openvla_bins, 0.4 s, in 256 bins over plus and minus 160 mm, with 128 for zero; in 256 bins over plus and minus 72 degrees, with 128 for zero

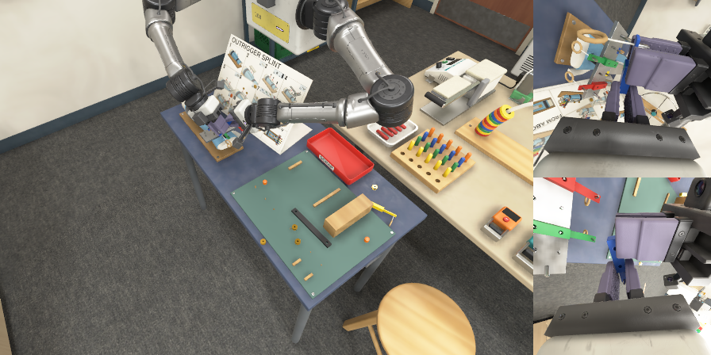R -144 -156 1018, 56 64 52, 75 -13 -65, 13. L -111 -190 1041, -68 -4 73, -55 -65 -54, 11. Base. Camera 927, -1 -60 -80

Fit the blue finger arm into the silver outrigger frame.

128 128 128 128 127 128 1 128 128 128 128 128 128 72 128 128 128
